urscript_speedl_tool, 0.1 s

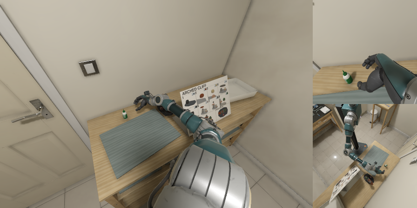R -143 572 624, -72 68 -14, -24 -6 97, 50, tips 15 14 125, 24 80 125, 6 80 125, -10 40 67, -22 39 60. Base. Head -57 41. Camera 671, 0 66 75, 100 0 0

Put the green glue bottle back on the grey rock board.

speedl(in_tool([-0.031, -0.010, 0.112, -0.08, 0.93, 0.22]), a=5)
rq_move(118)
set_thumb([0.000, 0.000, 0.000])
set_index([0.000, 0.000, 0.000])
set_middle([0.000, 0.000, 0.000])
set_ring([0.000, 0.000, 0.000])
set_little([0.000, 0.000, 0.000])
set_base([0.000, 0.000, 0.00])
set_head([0.00, 0.00])
